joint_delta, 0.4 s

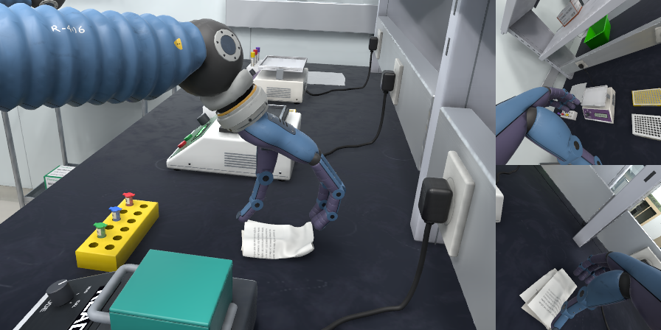R joints 91 94 -95 105 60 -58 53, 591 -760 61, 0 1 -100, 85 -53 0, 84, tips 16 -8 141, 23 91 142, 6 91 142, -10 92 137. L joints 85 4 -46 78 35 -107 47, 843 -83 374, 0 0 -100, -100 0 0, 116, tips 15 27 139, 23 -111 142, 6 -111 142, -10 -112 137. Torso joints 352. Camera 239 -1185 373, 52 75 -40, 83 -56 2

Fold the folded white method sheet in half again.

R479500487496492541518499t500500500i500500500m500500500r500500500
